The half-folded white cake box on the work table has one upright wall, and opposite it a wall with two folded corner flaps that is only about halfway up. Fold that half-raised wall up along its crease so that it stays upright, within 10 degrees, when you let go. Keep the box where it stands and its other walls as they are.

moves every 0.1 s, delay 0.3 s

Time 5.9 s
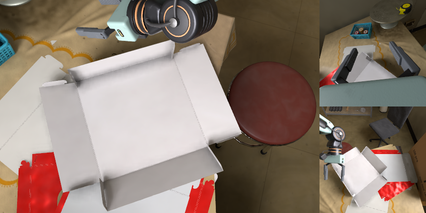C572 R467636345420550534543509590080e527537387

hold
R502501496499498498500
R506503488497494496500
R511506478495489493500
R517508469493484491500
R522510461492481489500
R525512457491480488500
R528514452491479488500
R531516448492479488500
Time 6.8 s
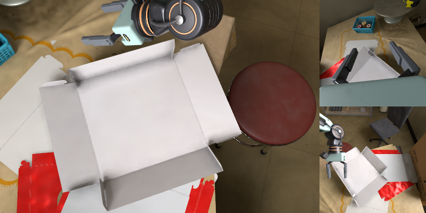C572 R471638337421558520532511594080e528535390

R535518444493479489500
R539521441495479489500
R540524439496481491500e498517478
R541526439498482492464e497523473
R539528440500485494500
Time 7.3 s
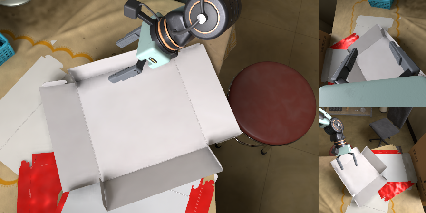C572 R483645317430571491506518598080e529536388

R538530442503486495500
R537532443505488497500
R536534445507489499500
R534538446509491500500
R531541449511492501500
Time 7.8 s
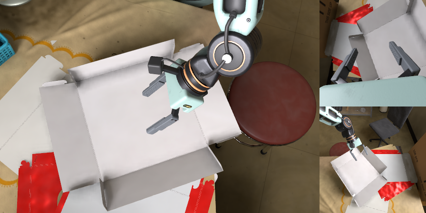C572 R500656292442578476485518597080e529548375

R525543453512493501500
R519543460513494502500
R512539469511495502500
R506533478510495502500
R502523487506496501500
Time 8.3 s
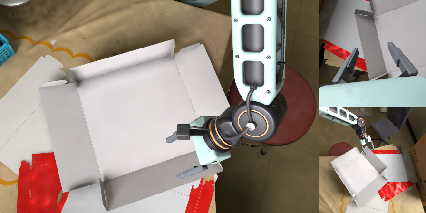C572 R514674269444581482472502596044e533574358

R500512494
hold
R500500500500500500500
hold
hold
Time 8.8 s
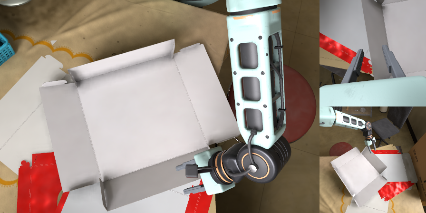C572 R516683263443581487468492594044e535589352

R495507499
R489514497
R482523496
R480526496
R481526497
R483523497e491521496
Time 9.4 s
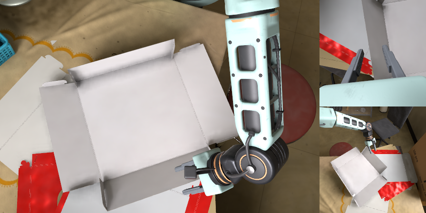C572 R514686262443581487468492594044e534592351

R486519497e491519497
R489514498499500500483
R492511499
R495507499499500500476
R496500502
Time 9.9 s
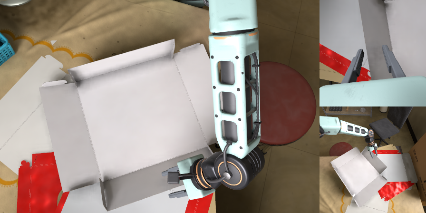C572 R506696261443581487468492594044e530601350

R495494506499500500471
R495489510499500499500
R495489511498500499490
R495491513498500499500
R494491515497500499492
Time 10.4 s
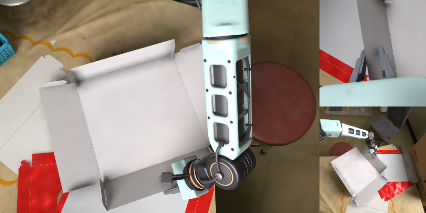C572 R504697262443581487468493595020e529598350

R493492517
R493494518497500499494
R492495522498500499495
R491496524497500499500
R492498521494500498500
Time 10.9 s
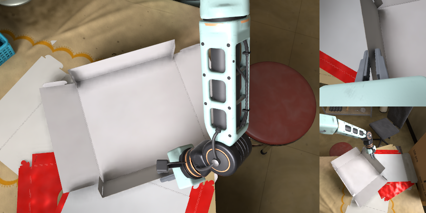C572 R502693267444581485468496595008e526587353

R494499515491500497500
R497499509490500496500
R498499505491500497500
R499499503
hold
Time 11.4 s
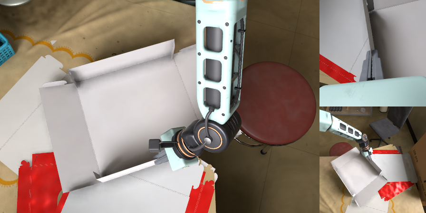C572 R499692275446581478468504595000e525577357

hold
hold
R500499501500500500540
R500499501500500500540
R500498501500500500540
R501498500500500500540
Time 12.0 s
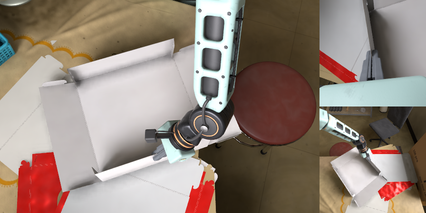C572 R498692276448581473468510594000e526574358

R501498500500500500540
R502496501500500500533
R504487503
R508476505e499482509
R513461507
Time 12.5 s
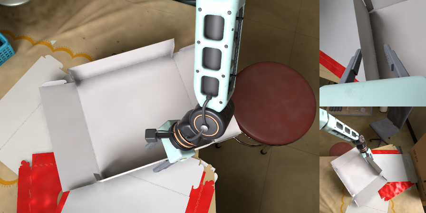C572 R499691276448581473468510594073e526574358

R517451508
R519446509
R520446509
R516455508
R511466506
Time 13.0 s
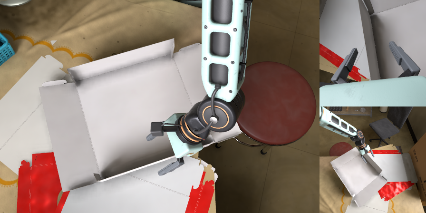C572 R504676279448581473468511594080e527563364

R507481504
R503491502
hold
hold
hold
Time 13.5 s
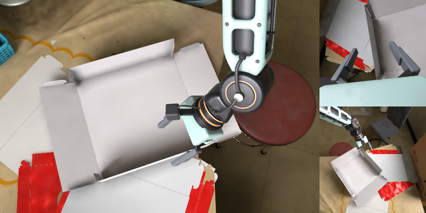C572 R509663281448581473468511594080e529554370

hold
hold
hold
hold
hold
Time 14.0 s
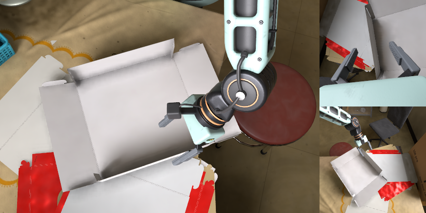C572 R509663282448581473468510594080e529554370

hold
hold
hold
hold
hold
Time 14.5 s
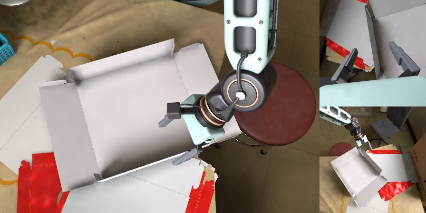C572 R509663282448581473468510594080e529554370

done
